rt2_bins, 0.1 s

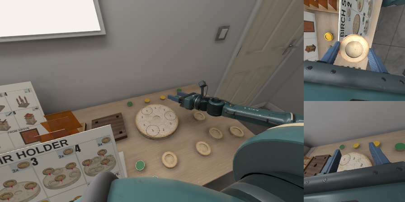R 513 -314 158, 89 37 -26, 32 -92 -22, 70. L 293 433 341, 3 -17 -98, -99 10 -5, 69. Base. Head -21 42. Camera 108 -29 542, 70 -26 -66, -35 -94 0

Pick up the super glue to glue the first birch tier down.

0 125 110 124 118 124 114 93 128 128 128 128 128 128 128 128 128 128 128 128
